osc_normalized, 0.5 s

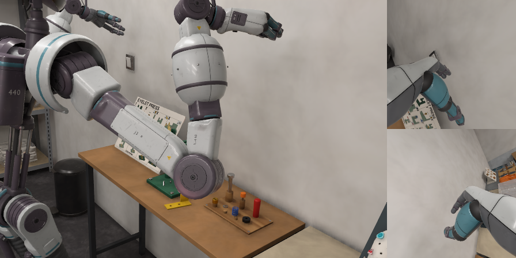R 381 -647 726, 93 -7 -37, -6 -100 3, 29, tips 21 24 153, 22 92 154, 9 54 93. L 755 336 645, 48 -84 -27, -71 -55 44, 119, tips 21 14 152, 30 -130 154, 6 -130 154. Base. Camera -735 -1159 837, 78 53 -33, 57 -82 5

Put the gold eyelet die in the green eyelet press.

[0.153, 0.115, 0.017, -0.195, 0.111, 0.052, 0.51, 0.000, 0.000, 0.000, 0.000, 0.000, 0.000, 0.000, 0.000, 0.000, 0.000, 0.000, 0.000, 0.000, 0.000, 0.000, -1.00, 0.000, 0.000, 0.000, 0.000, 0.000, 0.000, 0.000, 0.000, 0.000, 0.000, 0.000, 0.000]
